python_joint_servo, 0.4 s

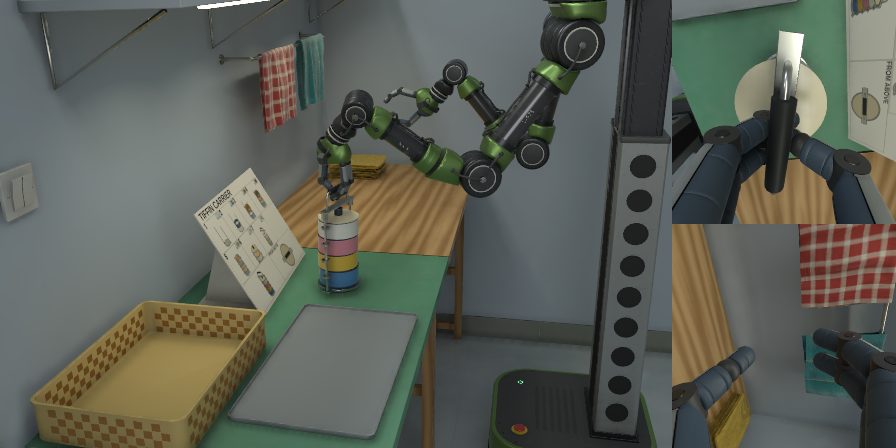R joints 0 5 137 0 -104 0, 599 -220 361, 97 0 -23, 23 0 97, 49, tips 0 -34 145, 12 33 146, -12 33 146. L joints 18 29 98 19 -92 156, 638 362 251, -2 0 -100, 97 -23 -2, 0, tips 0 -2 140, 12 4 142, -12 3 142. Torso joints 666. Base. Camera 187 2036 787, 25 -91 -33, -97 -25 -4
right.servo_j([0.000, 0.086, 2.383, -0.001, -1.823, 0.002])
right.gripper.move(0.049)
right.move_thumb(0.000, -0.034, 0.145)
right.move_index(0.012, 0.033, 0.146)
right.move_middle(-0.012, 0.033, 0.146)
left.servo_j([0.308, 0.513, 1.710, 0.333, -1.609, 2.717])
left.gripper.move(0.000)
left.move_thumb(0.000, -0.002, 0.140)
left.move_index(0.012, 0.004, 0.142)
left.move_middle(-0.012, 0.003, 0.142)
torso.move(0.666)
base.move(0.000, 0.000, 0.000)

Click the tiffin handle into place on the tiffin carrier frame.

right.servo_j([0.002, 0.084, 2.384, 0.000, -1.821, 0.002])
right.gripper.move(0.050)
right.move_index(0.012, 0.034, 0.147)
right.move_middle(-0.012, 0.034, 0.147)
left.servo_j([0.309, 0.514, 1.716, 0.333, -1.616, 2.719])
left.move_thumb(0.000, -0.022, 0.125)
left.move_index(0.012, 0.020, 0.132)
left.move_middle(-0.012, 0.019, 0.132)
